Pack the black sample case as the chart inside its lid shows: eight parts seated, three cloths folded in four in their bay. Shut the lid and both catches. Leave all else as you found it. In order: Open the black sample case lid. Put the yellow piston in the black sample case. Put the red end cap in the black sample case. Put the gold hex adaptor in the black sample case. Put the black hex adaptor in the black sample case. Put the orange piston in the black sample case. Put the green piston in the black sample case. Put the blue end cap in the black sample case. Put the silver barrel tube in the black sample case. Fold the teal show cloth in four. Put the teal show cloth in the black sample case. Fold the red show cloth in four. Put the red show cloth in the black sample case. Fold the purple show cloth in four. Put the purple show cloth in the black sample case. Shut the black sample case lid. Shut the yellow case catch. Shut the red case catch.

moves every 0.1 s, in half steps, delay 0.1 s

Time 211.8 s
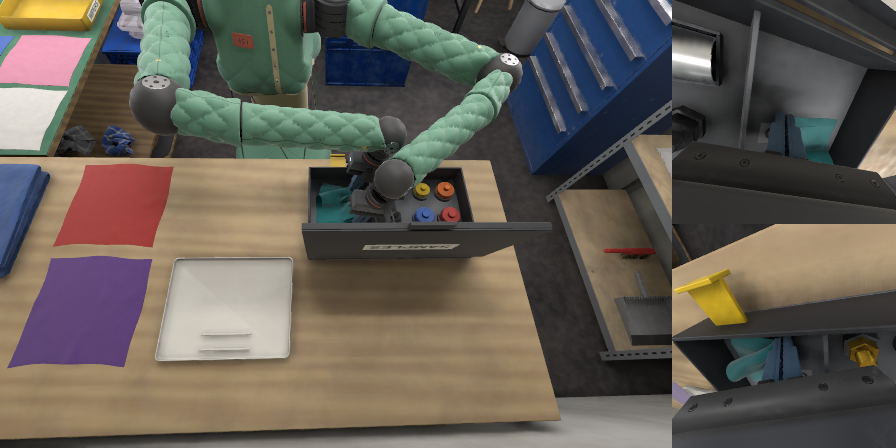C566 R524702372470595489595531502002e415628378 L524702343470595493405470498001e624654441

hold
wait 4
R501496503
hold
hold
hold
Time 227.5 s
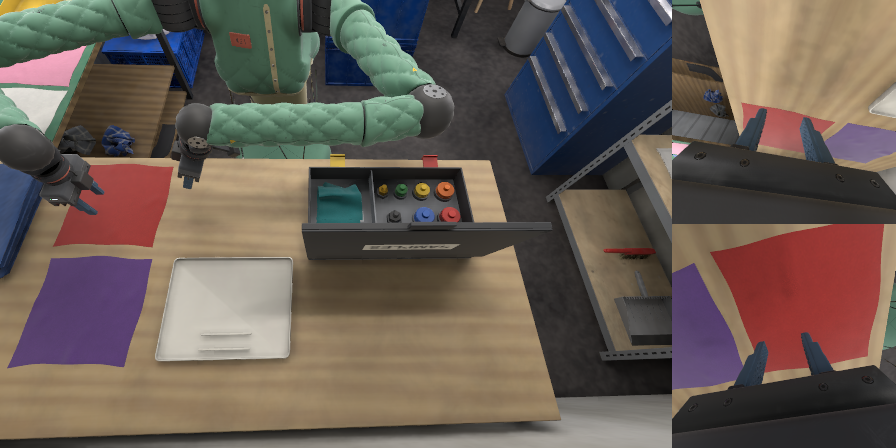C566 R355686348500600500498500600048e270647437 L412681364460592501498501400048e561636386

R434514527e472508551 L434528486499498469500e373470465
R432514526 L433528488499496469500e372470471
R432512526 L433526488498496471500e369478477
R437512527 L438526488498498471500e375486482
R446510522 L447522488498498476500e388494487
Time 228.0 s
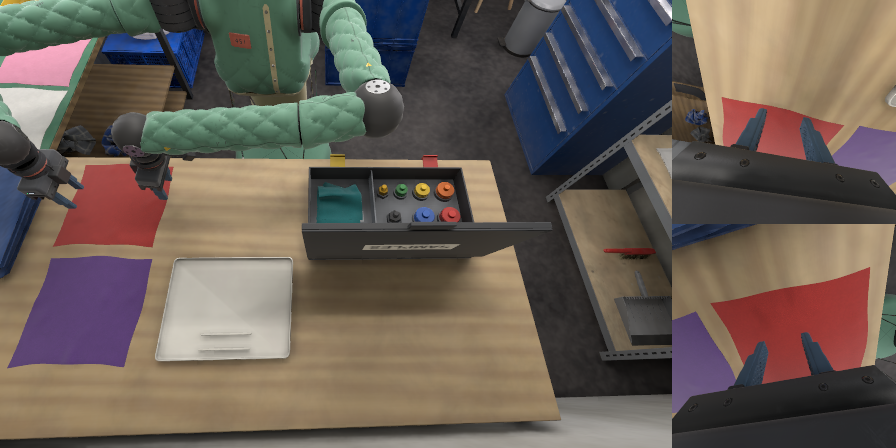C566 R337691354500600500498500600048e261649453 L394689360486599501501501400048e530627379

R458506518 L459514491499498481500e405496493
R474504513 L473510494499498486500
R486500508 L485504498
R495498504 L495500502499500497500
hold
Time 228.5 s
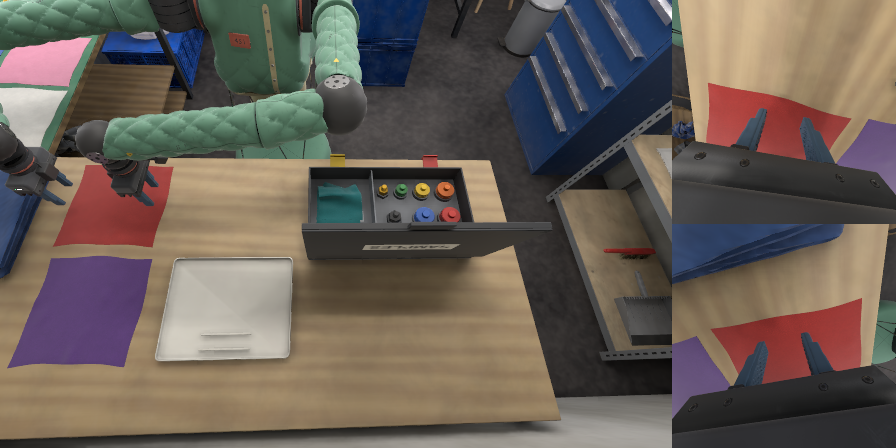C566 R328693358500600500498500600048e258650461 L386693358500600500502500400048e511624377

hold
R501496503
hold
hold
R499510502 L502510501
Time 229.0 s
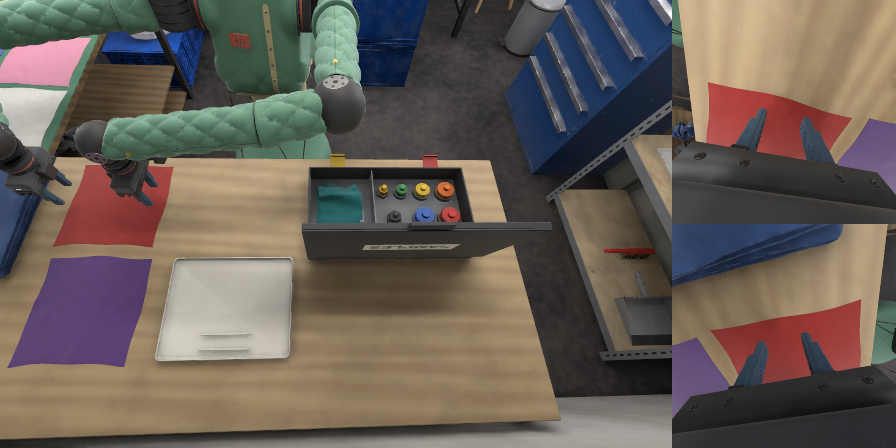C566 R328693358500600500498500600048e258650462 L385693358500600500502500400048e510624377

R499526502 L502526501
R497544501 L501544503
R496548500 L501548503
R496540503 L501540503
R498526503 L503526504e489520496
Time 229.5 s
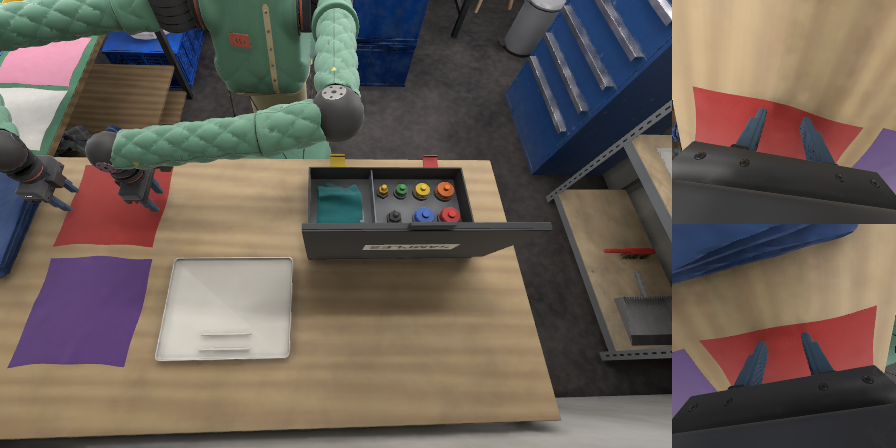C566 R327703357500600500498500600048e257653463 L385703358500600500502500400048e510629376

R501514503 L503516504
R502508501 L502508501
R502504501 L502506501
R502502501 L502504501
hold
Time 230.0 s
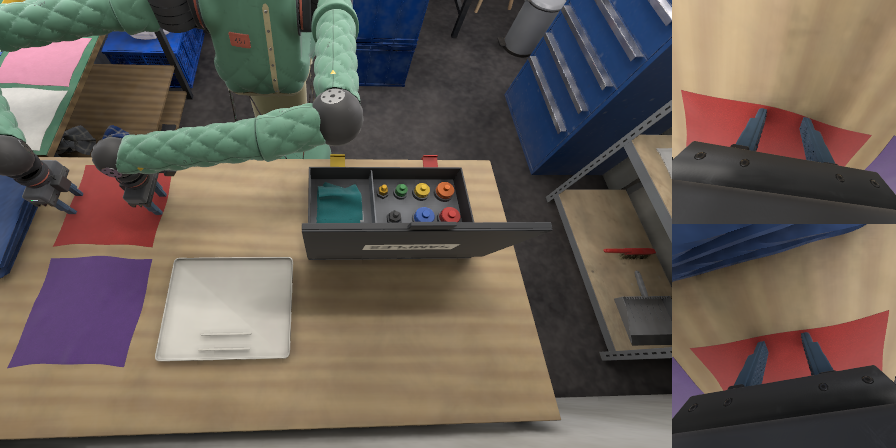C566 R327706358500600500498500600048e257654463 L385706358500600500502500400047e509631376

hold
R502500501500500500492 L501502503500500500492
hold
hold
R502500501500500500492 L502502501500500500492
hold
